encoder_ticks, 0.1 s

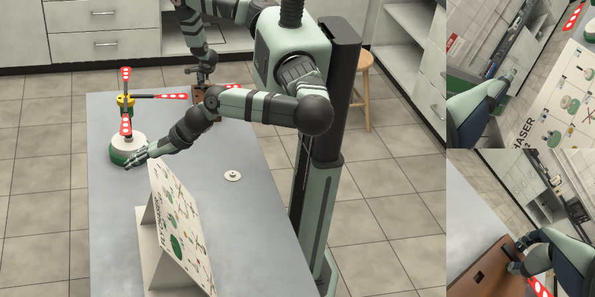R joints 99 37 -18 116 22 38 66, 209 -522 42, -1 0 -100, -3 -100 0, 30, tips 13 18 105, 20 61 106, 5 61 105, -8 34 56. L joints 152 69 32 120 50 2 -59, 470 312 320, 1 0 -100, -96 27 0, 25, tips 47 -87 62, 23 -120 82, 3 -129 85, -15 -122 82. Torso joints 809. Base. Camera 588 1469 1292, -19 -77 -61, -98 21 4
3172,2465,1845,3363,2301,2480,2802,30,13,18,105,20,61,106,5,61,105,-8,34,56,3777,2835,2412,3419,2614,2070,1376,25,47,-87,62,23,-120,82,3,-129,85,-15,-122,82,809,0,0,2048

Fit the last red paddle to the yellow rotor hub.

3165,2466,1849,3357,2301,2479,2803,30,13,18,105,20,61,106,5,61,105,-8,34,56,3776,2834,2412,3419,2613,2071,1376,25,47,-87,62,23,-120,82,3,-129,85,-15,-121,82,809,0,0,2048
